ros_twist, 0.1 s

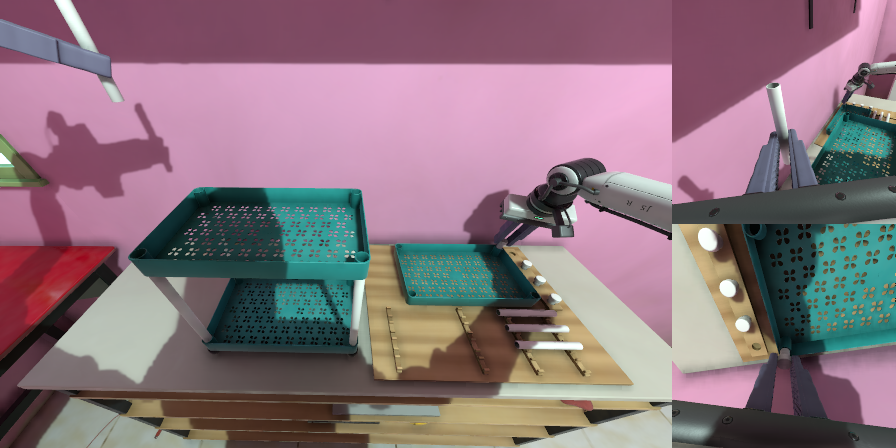R 624 -483 76, 32 -12 -94, 36 93 1, 20. L 522 317 496, 57 -71 -42, -78 -63 0, 13. Base. Head 0 40. Camera 155 0 521, 77 0 -64, 0 -100 0

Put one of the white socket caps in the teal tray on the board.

right_twist: {linear: {x: -0.001, y: -0.001, z: -0.013}, angular: {x: 0.00, y: 0.00, z: 0.00}}
right_gripper: {position: 0.000}
left_twist: {linear: {x: 0.000, y: 0.000, z: 0.000}, angular: {x: 0.00, y: 0.00, z: 0.00}}
left_gripper: {position: 0.000}
cmd_vel: {linear: {x: 0.000, y: 0.000}, angular: {z: 0.00}}
head: {pan: 0.00, tilt: 0.00}
